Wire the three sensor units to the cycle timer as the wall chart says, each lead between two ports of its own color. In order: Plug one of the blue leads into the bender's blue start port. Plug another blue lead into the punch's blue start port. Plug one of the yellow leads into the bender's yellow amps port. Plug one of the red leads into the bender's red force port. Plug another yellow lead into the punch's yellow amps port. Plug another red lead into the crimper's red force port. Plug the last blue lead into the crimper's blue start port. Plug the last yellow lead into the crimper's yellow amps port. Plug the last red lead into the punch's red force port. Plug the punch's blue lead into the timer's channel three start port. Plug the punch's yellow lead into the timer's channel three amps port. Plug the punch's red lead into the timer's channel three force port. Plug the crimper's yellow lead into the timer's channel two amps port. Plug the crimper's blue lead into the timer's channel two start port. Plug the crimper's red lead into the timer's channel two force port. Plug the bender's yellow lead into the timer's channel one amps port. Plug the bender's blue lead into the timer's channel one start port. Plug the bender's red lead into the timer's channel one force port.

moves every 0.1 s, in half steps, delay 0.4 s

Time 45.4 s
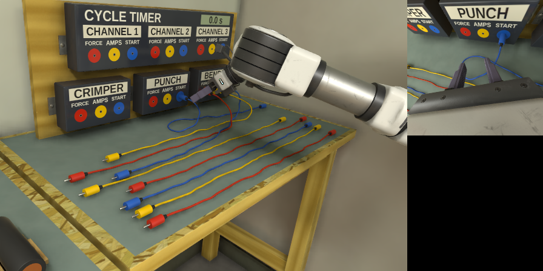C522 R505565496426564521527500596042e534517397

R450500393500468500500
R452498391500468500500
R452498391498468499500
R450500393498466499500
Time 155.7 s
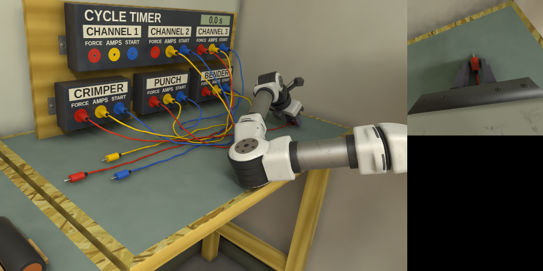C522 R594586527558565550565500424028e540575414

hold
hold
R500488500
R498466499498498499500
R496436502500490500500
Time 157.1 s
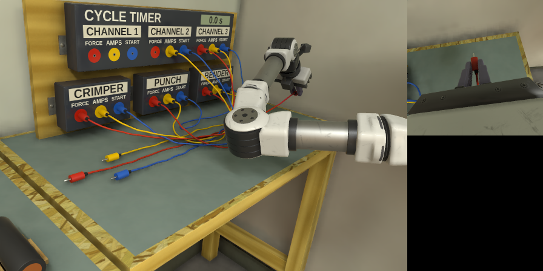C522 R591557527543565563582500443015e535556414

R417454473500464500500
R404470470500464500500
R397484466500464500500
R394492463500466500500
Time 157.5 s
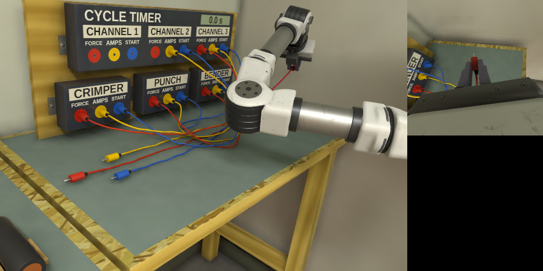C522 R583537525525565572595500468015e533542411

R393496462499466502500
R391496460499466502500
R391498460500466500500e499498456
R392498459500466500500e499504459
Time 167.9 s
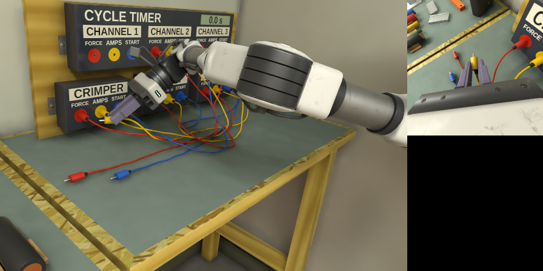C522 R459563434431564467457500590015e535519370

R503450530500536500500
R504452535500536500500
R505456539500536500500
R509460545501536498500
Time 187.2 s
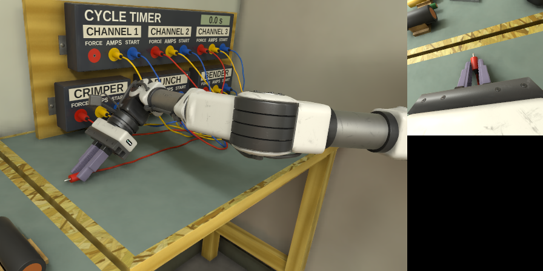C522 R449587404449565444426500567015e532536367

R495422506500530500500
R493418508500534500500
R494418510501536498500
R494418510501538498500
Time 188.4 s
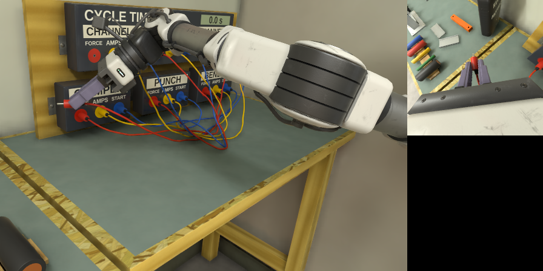C522 R447546409427565481475500597015e542516349

R509466556501536498500
R511476566501536498500
R515484574500538500500
R518490582502538501500
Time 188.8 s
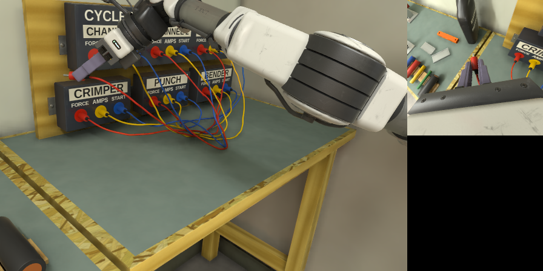C522 R448534417424565501502500600015e545514346

R520496584502536501500
R517498584500536500500
R513502583501536498500
R498514575501538498500
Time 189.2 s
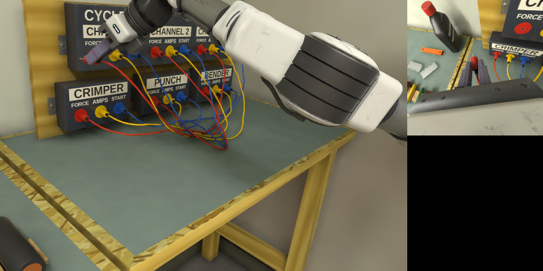C522 R451529432427565522529500596015e544514347

R483524562500536500500
R473522546500524500500
R474514533500512500500
R480506520
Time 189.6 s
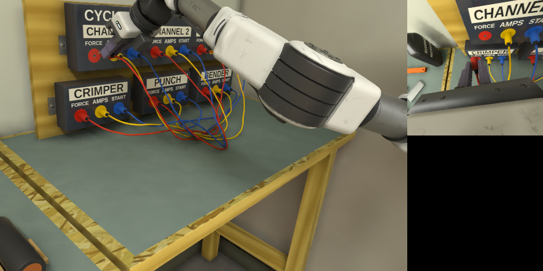C522 R454529450436565541554500584015e540518353

R489502509
hold
R500500500
hold
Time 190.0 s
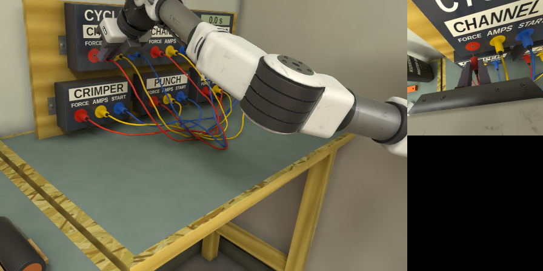C522 R449533459443565551566499575015e536523362

hold
R495500506500502500500
R491500511
R488500514
R488500514
R483500517
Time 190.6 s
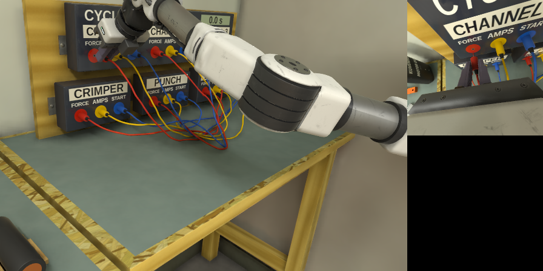C522 R448533460443565551566499575015e535524363

R480500520500500503500
R480500520
R481500518503498503500
R485500514
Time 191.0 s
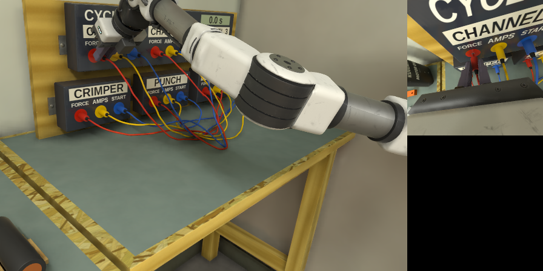C522 R445533462444565551567499574015e534524367

R487500512
R493500508
R499500502502500504500
R502500501
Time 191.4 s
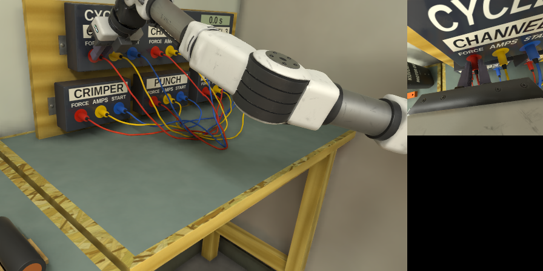C522 R443533464444566551567500575015e533524371

hold
hold
R500500503501502498511
hold
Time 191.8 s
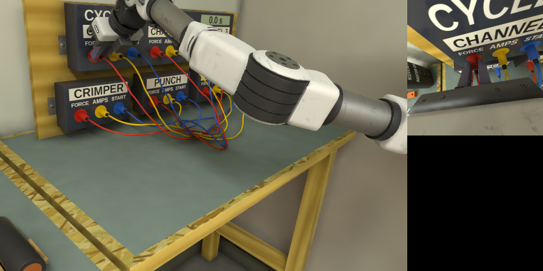C522 R443533464443565551566500575015e533523370

hold
hold
hold
hold
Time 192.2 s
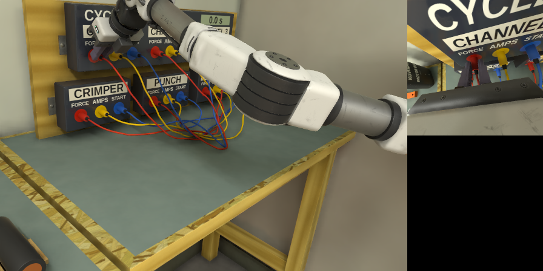C522 R443533464443565551566500575015e533524370

R503498497500500500516
R512490489
R523480477
R537468464
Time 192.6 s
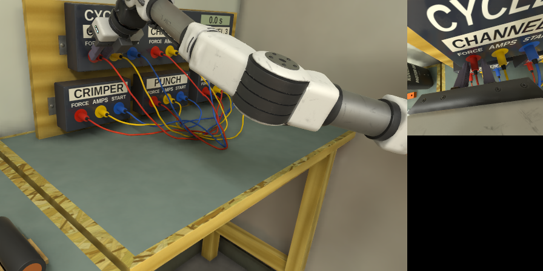C522 R443533464443565551567499574026e533524370

R549462453
R557460447
R560462444
R559468448
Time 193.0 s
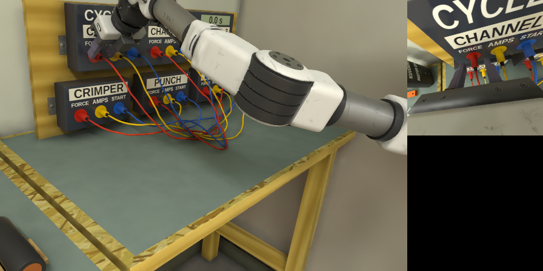C522 R446531462443565551567499574042e534523367

R552472453
R540480463
R527486476501500498500
R513492488
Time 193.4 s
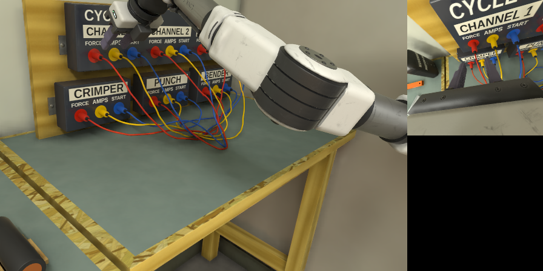C522 R458523451443564551567500575042e540519353

hold
hold
hold
hold
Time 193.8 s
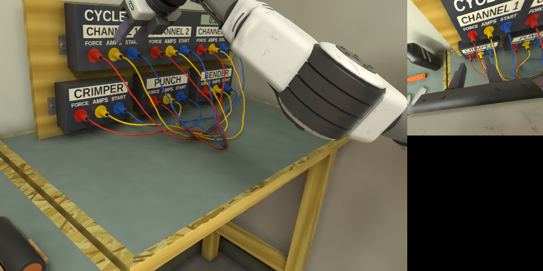C522 R467519443443564551567500575042e545517344

hold
hold
hold
hold
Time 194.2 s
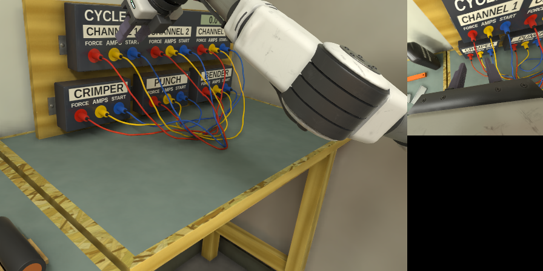C522 R467518442443565551567499575042e546517343

hold
hold
hold
hold
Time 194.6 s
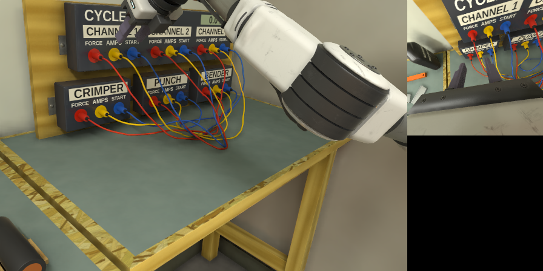C522 R467518442443565551567499575042e546517343

done
